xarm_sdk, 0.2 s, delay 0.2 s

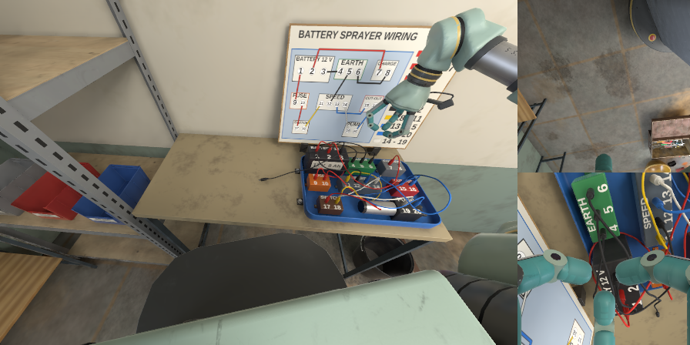R 471 -467 197, 1 9 -100, -49 87 7, 22, tips 0 -19 133, 17 10 133, -16 10 133. L 220 383 326, 0 0 -100, 0 -100 0, 142, tips 0 82 147, 71 -41 147, -71 -41 147. Base. Head -10 50. Camera 100 -13 531, 63 -11 -77, -17 -99 0
right.set_servo_cartesian([471.2, -466.7, 197.4, 175.7, 3.0, -150.8])
right.set_gripper_position(133)
right.move_thumb(0.0, -19.3, 133.0)
right.move_index(16.6, 9.7, 132.5)
right.move_middle(-16.0, 9.8, 132.7)
left.set_servo_cartesian([219.9, 382.7, 326.0, -180.0, 0.1, 0.0])
left.set_gripper_position(850)
left.move_thumb(0.0, 82.0, 146.6)
left.move_index(71.1, -41.0, 146.5)
left.move_middle(-71.1, -41.0, 146.5)
base.move(0.0, 0.0, 0.0)
head.move(-9.9, 50.1)

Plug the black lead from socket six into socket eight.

right.set_servo_cartesian([479.0, -355.6, 211.1, 176.3, 12.2, -109.1])
right.move_thumb(0.0, -19.2, 133.0)
right.move_index(16.9, 9.8, 132.7)
right.move_middle(-15.9, 9.8, 132.8)
left.set_servo_cartesian([219.9, 382.6, 325.9, -180.0, 0.1, 0.0])
